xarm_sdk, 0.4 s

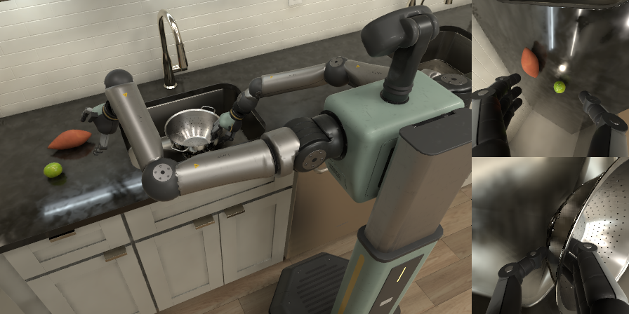R 620 274 782, 25 46 -85, 40 75 53, 0, tips 0 -13 144, 23 7 146, 0 3 146, -23 4 146. L 507 718 1059, 45 47 -76, -88 10 -46, 95, tips 0 57 145, 23 -55 147, 0 -55 147, -23 -56 147. Camera -511 662 1855, 66 -27 -70, -40 -92 -2
right.set_servo_cartesian([619.5, 273.9, 782.5, 148.2, 0.2, 151.8])
right.set_gripper_position(0)
right.move_thumb(0.0, -13.2, 144.5)
right.move_index(23.0, 6.9, 146.0)
right.move_middle(0.0, 2.7, 146.5)
right.move_ring(-23.0, 3.7, 146.3)
left.set_servo_cartesian([506.7, 718.4, 1058.6, -148.7, 27.3, -80.6])
left.set_gripper_position(641)
left.move_thumb(0.0, 57.4, 144.8)
left.move_index(23.0, -55.4, 147.1)
left.move_middle(0.0, -55.4, 147.1)
left.move_ring(-23.0, -55.6, 147.1)

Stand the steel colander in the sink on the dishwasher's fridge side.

right.set_servo_cartesian([619.4, 274.5, 780.9, 148.3, 0.3, 151.8])
right.set_gripper_position(85)
right.move_thumb(0.0, -21.3, 144.5)
right.move_index(23.0, 17.6, 146.4)
right.move_middle(0.0, 14.5, 146.7)
right.move_ring(-23.0, 15.4, 146.6)
left.set_servo_cartesian([507.0, 718.2, 1058.3, -148.7, 27.4, -80.6])
left.set_gripper_position(643)
left.move_thumb(0.0, 57.3, 144.8)
left.move_index(23.0, -55.8, 147.0)
left.move_middle(0.0, -55.8, 147.0)
left.move_ring(-23.0, -55.9, 147.1)
